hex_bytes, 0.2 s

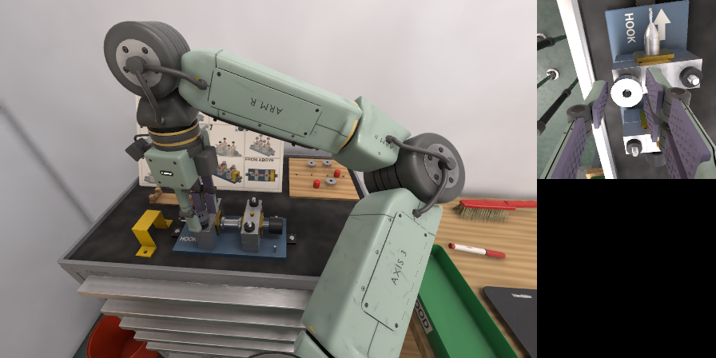R -126 278 261, 0 100 0, 19 0 98, 35. Base. Camera 1348, 0 61 80, 100 0 0

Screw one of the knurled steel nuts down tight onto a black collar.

8048018017FD8012A2B4A800800800
